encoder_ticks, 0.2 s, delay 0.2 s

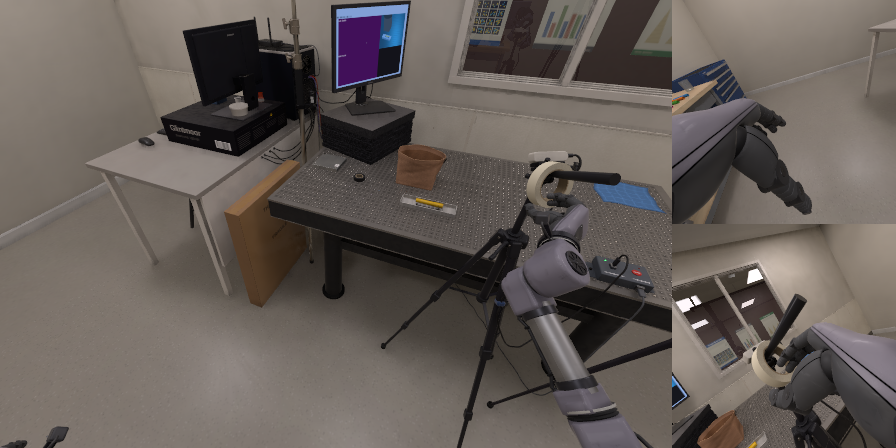R joints 28 37 82 -34 -48 127, 638 -635 1220, 94 -24 -25, -16 -94 30, 34, tips 15 23 124, 23 71 126, 5 71 125, -11 40 66, -27 38 60. L joints 11 14 100 -18 -76 69, 550 430 937, 34 -5 -94, -44 -89 -11, 96, tips 15 12 123, 26 -105 124, 5 -106 125, -16 -106 122, -40 -102 103. Torso joints 490. Base. Camera 242 -26 1615, 74 -23 -63, -30 -95 0
2365,2464,2976,1662,1501,3497,34,15,23,124,23,71,126,5,71,125,-11,40,66,-27,38,60,2178,2206,3181,1845,1183,2838,96,15,12,123,26,-105,124,5,-106,125,-16,-106,122,-40,-102,103,490,0,0,2048

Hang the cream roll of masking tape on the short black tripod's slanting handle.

2331,2429,3069,1644,1436,3474,34,15,22,124,22,72,126,5,72,125,-11,40,66,-27,38,60,2178,2205,3181,1844,1183,2838,96,15,12,123,26,-105,124,5,-106,125,-16,-106,122,-40,-102,103,490,0,0,2048
